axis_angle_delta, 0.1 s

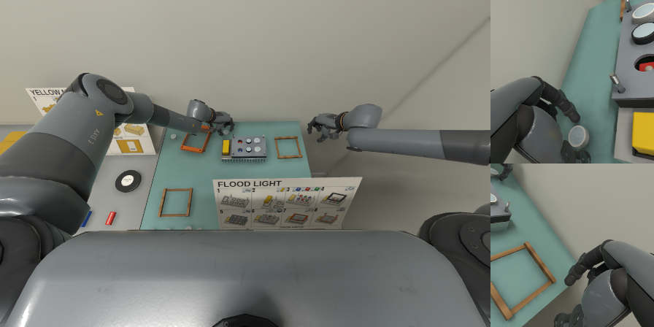R 552 -303 127, 1 -1 -100, 91 41 0, 22, tips 17 20 123, 26 73 125, 6 44 75, -13 40 66. L 660 99 24, 0 1 -100, -65 76 0, 23, tips 17 -19 124, 26 -73 125, 6 -44 75, -13 -41 66. Base. Head 0 62. Camera 114 0 688, 47 0 -88, 0 -100 0

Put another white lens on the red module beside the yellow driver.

right position: 0.0 0.0 0.0; gripper: 2.2; thumb: 0.0 0.0 0.0; index: 0.0 0.1 0.0; middle: 0.0 0.0 -0.1; ring: 0.0 0.1 -0.1
left position: 0.0 0.0 0.0; rotation: 0.64 -0.74 -0.22 0.1; gripper: 2.2; thumb: 0.0 -0.3 0.0; index: -0.1 0.2 0.0; middle: 0.0 0.0 -0.1; ring: 0.0 0.0 0.0
base: 0.0 0.0 0.0
head: 0.0 -0.1
